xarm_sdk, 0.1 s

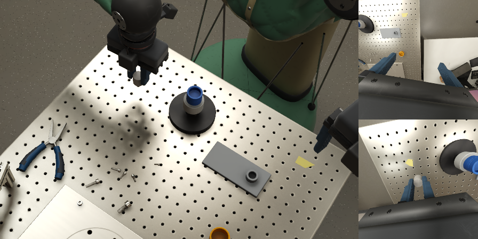R 565 100 954, 0 0 -100, -34 94 0, 21. L 525 551 1194, 0 0 -100, 0 100 0, 110. Camera 954 623 1929, -35 -35 -87, -76 64 5
right.set_servo_cartesian([564.6, 100.0, 953.8, -179.8, 0.1, -160.1])
right.set_gripper_position(164)
left.set_servo_cartesian([524.9, 551.4, 1194.5, -180.0, -0.1, 180.0])
left.set_gripper_position(850)

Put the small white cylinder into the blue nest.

right.set_servo_cartesian([543.1, 141.1, 977.7, -179.9, 0.1, -160.1])
right.set_gripper_position(0)
left.set_servo_cartesian([525.1, 552.1, 1193.9, -179.9, -0.2, 180.0])
